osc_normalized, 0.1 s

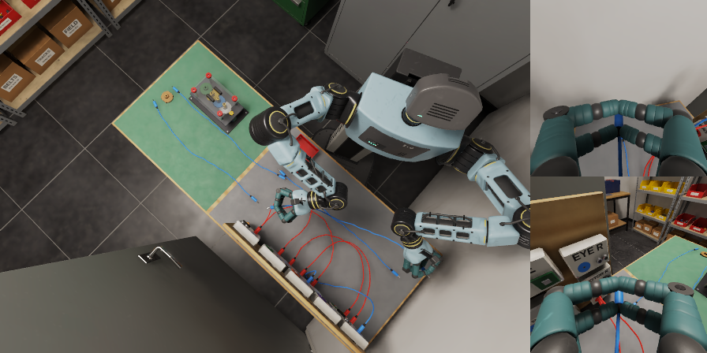R 458 -278 1143, 46 -75 -47, -85 -52 0, 0, tips 19 -5 106, 19 4 107, -19 9 109, -19 -9 109. L 460 267 1148, 48 74 -47, 84 -55 0, 0, tips 19 4 107, 19 -4 107, -19 -9 110, -19 9 110. Base. Camera 518 -284 2213, -14 -6 -99, -39 92 0

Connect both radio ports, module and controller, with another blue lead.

[0.018, 0.034, -0.032, -0.001, 0.000, 0.048, 1.00, 0.000, 0.000, 0.000, 0.000, 0.000, 0.000, 0.000, 0.000, 0.000, 0.000, 0.000, 0.000, 0.050, -0.059, 0.007, 0.001, 0.001, -0.108, 1.00, 0.000, 0.000, 0.000, 0.000, 0.000, 0.000, 0.000, 0.000, 0.000, 0.000, 0.000, 0.000, 0.000, 0.000, 0.000]
